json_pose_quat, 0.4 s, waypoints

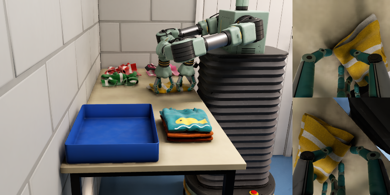R 309 -21 29, 9 -24 -97, -23 94 -25, 53, tips 0 -34 147, 30 18 147, -30 17 147. L 432 8 29, 2 -26 -97, 23 -94 25, 53, tips 0 34 147, 30 -17 147, -30 -17 147. Base. Camera 600 1597 506, -5 -95 -31, -100 5 1
{"right": {"position": [0.309, -0.021, 0.029], "rotation": [0.029, -0.121, 0.984, -0.125], "gripper": 0.053, "thumb": [0.000, -0.034, 0.147], "index": [0.030, 0.018, 0.147], "middle": [-0.030, 0.017, 0.147]}, "left": {"position": [0.432, 0.008, 0.029], "rotation": [0.130, 0.985, 0.117, -0.006], "gripper": 0.053, "thumb": [0.000, 0.034, 0.147], "index": [0.030, -0.017, 0.147], "middle": [-0.030, -0.017, 0.147]}, "base": [0.000, 0.000, 0.000]}

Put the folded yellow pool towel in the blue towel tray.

{"right": {"position": [0.309, -0.021, 0.022], "rotation": [0.030, -0.122, 0.984, -0.125]}, "left": {"position": [0.432, 0.008, 0.022], "rotation": [0.133, 0.984, 0.118, -0.003], "thumb": [0.000, 0.035, 0.147], "index": [0.030, -0.018, 0.147], "middle": [-0.029, -0.016, 0.147]}}
